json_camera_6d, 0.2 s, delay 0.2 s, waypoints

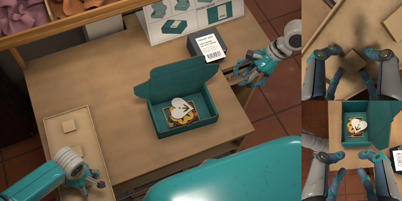R 296 -70 1119, -52 53 67, 37 -56 74, 40, tips 0 -27 124, 26 0 123, 0 27 123, -26 0 123. L -224 267 1159, 2 44 90, 33 84 -43, 62, tips 0 38 123, 37 0 123, 0 -38 123, -37 0 123. Base. Camera 1168, -2 -45 -89
{"right": {"position": [0.296, -0.070, 1.119], "rotation": [-0.766, -0.635, -0.094, 0.373, -0.559, 0.741], "gripper": 0.040, "thumb": [0.000, -0.027, 0.124], "index": [0.026, 0.000, 0.123], "middle": [0.000, 0.027, 0.123], "ring": [-0.026, 0.000, 0.123]}, "left": {"position": [-0.224, 0.267, 1.159], "rotation": [0.942, -0.308, 0.132, 0.334, 0.841, -0.425], "gripper": 0.062, "thumb": [0.000, 0.038, 0.123], "index": [0.037, 0.000, 0.123], "middle": [0.000, -0.038, 0.123], "ring": [-0.037, 0.000, 0.123]}, "base": [0.000, 0.000, 0.000]}

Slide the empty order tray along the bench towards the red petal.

{"right": {"position": [0.296, -0.070, 1.120], "rotation": [-0.771, -0.631, -0.088, 0.375, -0.561, 0.738], "gripper": 0.040, "thumb": [0.000, -0.027, 0.124], "index": [0.027, 0.000, 0.123], "middle": [0.000, 0.027, 0.123], "ring": [-0.026, 0.000, 0.123]}, "left": {"position": [-0.225, 0.267, 1.161], "rotation": [0.942, -0.308, 0.132, 0.334, 0.841, -0.425], "gripper": 0.053, "thumb": [0.000, 0.033, 0.123], "index": [0.033, 0.000, 0.123], "middle": [0.000, -0.033, 0.123], "ring": [-0.033, 0.000, 0.123]}, "base": [0.000, 0.000, 0.000]}
